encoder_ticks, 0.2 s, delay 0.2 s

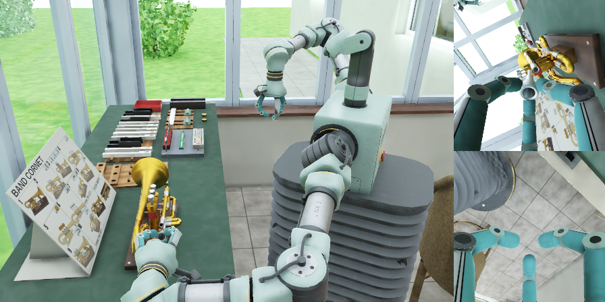R joints 143 47 -125 130 -85 90 -86, 345 -219 218, 0 0 -100, 60 -80 0, 27, tips 0 -22 132, 18 11 133, -19 11 133. L joints 134 107 -136 78 -51 100 60, 350 511 153, 49 -86 -17, -17 9 -98, 21, tips 0 18 146, 16 -10 146, -16 -10 146. Torso joints 259. Base. Camera -122 1114 735, 40 -81 -43, -90 -45 0
3674,2580,629,3522,1081,3072,1070,27,0,-22,132,18,11,133,-19,11,133,3575,3267,499,2930,1468,3191,2734,21,0,18,146,16,-10,146,-16,-10,146,259,0,0,2048

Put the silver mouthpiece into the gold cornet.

3674,2579,629,3522,1081,3072,1070,27,0,-22,132,18,11,132,-19,11,133,3542,3223,380,2879,1622,3214,2680,6,0,6,141,1,0,138,-2,-2,138,259,0,0,2048
